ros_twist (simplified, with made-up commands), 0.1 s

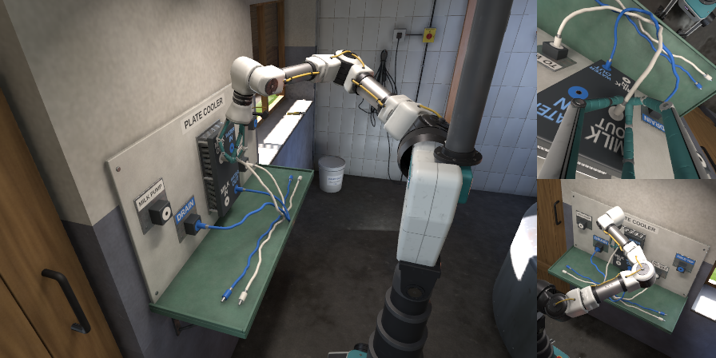R 603 -140 294, 26 4 -96, -12 99 1, 3, tips 0 -12 199, 4 5 199, 0 6 195. Base. Camera 99 709 782, 35 -79 -50, -92 -38 -4

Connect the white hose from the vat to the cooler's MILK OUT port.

twist: {linear: {x: 0.029, y: 0.004, z: 0.000}, angular: {x: 0.00, y: 0.00, z: 0.00}}
gripper: {position: 0.075}
thumb: {thumb_x: 0.000, thumb_y: 0.000, thumb_z: 0.000}
index: {index_x: 0.000, index_y: 0.000, index_z: 0.000}
middle: {middle_x: 0.000, middle_y: 0.000, middle_z: 0.000}
cmd_vel: {linear: {x: 0.000, y: 0.000}, angular: {z: 0.00}}
